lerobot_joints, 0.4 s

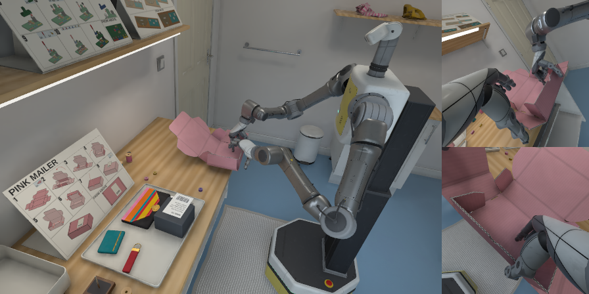R joints 35 24 -47 104 38 -86 48, 569 -41 33, -36 7 -93, 90 30 -33, 44, tips 12 10 134, 15 92 138, 7 49 69, -11 46 61. L joints 3 44 -27 133 31 -42 13, 527 171 130, 34 -32 -88, -68 56 -47, 104, tips 9 10 133, 25 -112 134, 6 -112 135, -12 -112 132. Torso joints 819. Base. Camera 378 1204 851, 20 -81 -55, -96 -28 7
{"right_j1.pos": 35.5, "right_j2.pos": 24.1, "right_j3.pos": -47.2, "right_j4.pos": 104.0, "right_j5.pos": 37.6, "right_j6.pos": -86.4, "right_j7.pos": 48.2, "right_grip.pos": 42, "right_thumb_x.pos": 12.0, "right_thumb_y.pos": 10.3, "right_thumb_z.pos": 133.9, "right_index_x.pos": 14.9, "right_index_y.pos": 92.4, "right_index_z.pos": 138.4, "right_middle_x.pos": 6.9, "right_middle_y.pos": 48.6, "right_middle_z.pos": 68.8, "right_ring_x.pos": -10.8, "right_ring_y.pos": 46.2, "right_ring_z.pos": 61.3, "left_j1.pos": 3.4, "left_j2.pos": 44.3, "left_j3.pos": -27.4, "left_j4.pos": 132.6, "left_j5.pos": 31.4, "left_j6.pos": -42.1, "left_j7.pos": 13.3, "left_grip.pos": 100, "left_thumb_x.pos": 8.8, "left_thumb_y.pos": 9.7, "left_thumb_z.pos": 133.1, "left_index_x.pos": 24.7, "left_index_y.pos": -112.0, "left_index_z.pos": 134.5, "left_middle_x.pos": 6.3, "left_middle_y.pos": -111.6, "left_middle_z.pos": 135.3, "left_ring_x.pos": -11.7, "left_ring_y.pos": -111.8, "left_ring_z.pos": 131.9, "t1.pos": 818.9, "forward.pos": 0.0, "left.pos": 0.0, "turn_left.pos": 0.0}

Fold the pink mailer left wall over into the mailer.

{"right_j1.pos": 35.7, "right_j2.pos": 23.6, "right_j3.pos": -47.4, "right_j4.pos": 101.8, "right_j5.pos": 39.8, "right_j6.pos": -86.9, "right_j7.pos": 47.3, "right_grip.pos": 41, "right_thumb_x.pos": 11.1, "right_thumb_y.pos": 13.0, "right_thumb_z.pos": 133.9, "right_index_x.pos": 16.5, "right_index_y.pos": 98.6, "right_index_z.pos": 137.3, "right_middle_x.pos": 6.9, "right_middle_y.pos": 48.2, "right_middle_z.pos": 68.5, "right_ring_x.pos": -10.8, "right_ring_y.pos": 46.3, "right_ring_z.pos": 61.0, "left_j1.pos": 10.9, "left_j2.pos": 41.5, "left_j3.pos": -29.6, "left_j4.pos": 133.3, "left_j5.pos": 30.5, "left_j6.pos": -60.5, "left_j7.pos": 24.4, "left_grip.pos": 88, "left_thumb_x.pos": 9.9, "left_thumb_y.pos": 3.3, "left_thumb_z.pos": 133.2, "left_index_x.pos": 24.9, "left_index_y.pos": -104.1, "left_index_z.pos": 135.5, "left_middle_x.pos": 6.3, "left_middle_y.pos": -103.5, "left_middle_z.pos": 134.9, "left_ring_x.pos": -11.5, "left_ring_y.pos": -105.5, "left_ring_z.pos": 131.2, "t1.pos": 818.0, "forward.pos": 0.0, "left.pos": -0.1, "turn_left.pos": 0.0}
